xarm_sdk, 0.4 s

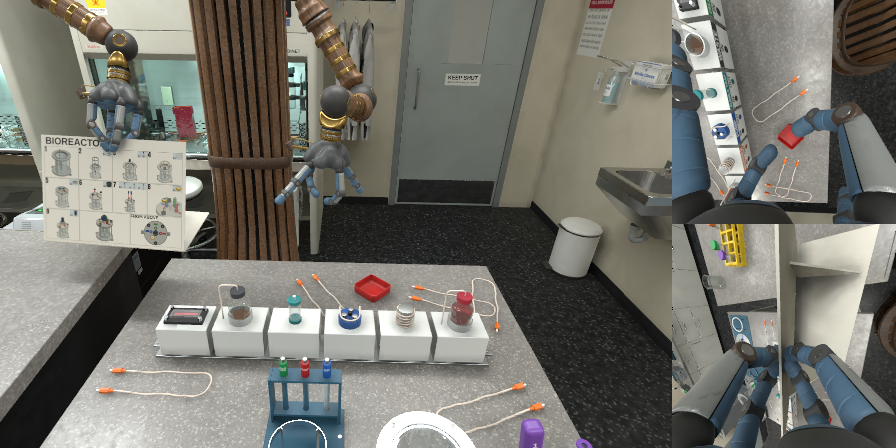R 584 -227 469, 49 -6 -87, -54 77 -35, 4, tips 0 -13 178, 11 0 178, 1 11 178, -11 -1 178. L 590 350 321, 7 -13 -99, -78 -63 3, 34, tips 0 27 163, 146 0 158, 0 -27 163, -146 0 157. Base. Camera 1662 393 812, -88 0 -47, -1 100 2
right.set_servo_cartesian([583.7, -226.8, 469.3, -158.0, 20.1, -137.0])
right.set_gripper_position(19)
right.move_thumb(0.0, -12.9, 177.7)
right.move_index(11.2, 0.4, 178.1)
right.move_middle(0.7, 11.1, 178.0)
right.move_ring(-11.5, -0.9, 178.1)
left.set_servo_cartesian([590.4, 349.8, 320.6, 178.5, -8.6, -50.8])
left.set_gripper_position(149)
left.move_thumb(0.0, 27.1, 162.8)
left.move_index(146.1, 0.0, 157.5)
left.move_middle(0.0, -26.9, 162.6)
left.move_ring(-146.2, 0.0, 157.3)
base.move(0.0, 0.0, 0.0)

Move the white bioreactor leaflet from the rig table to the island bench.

right.set_servo_cartesian([607.3, -318.8, 470.1, -157.3, 19.2, -153.1])
right.set_gripper_position(0)
right.move_thumb(1.0, -2.2, 170.6)
right.move_index(-8.8, -2.6, 165.1)
right.move_middle(-1.3, -8.9, 165.0)
right.move_ring(5.5, 5.9, 167.8)
left.set_servo_cartesian([590.7, 350.0, 320.4, 178.5, -8.6, -50.8])
left.set_gripper_position(150)
left.move_thumb(0.0, 27.0, 162.8)
left.move_index(146.0, 0.0, 157.6)
left.move_middle(0.0, -27.1, 162.5)
left.move_ring(-146.1, 0.0, 157.4)
base.move(0.0, -0.3, 0.0)
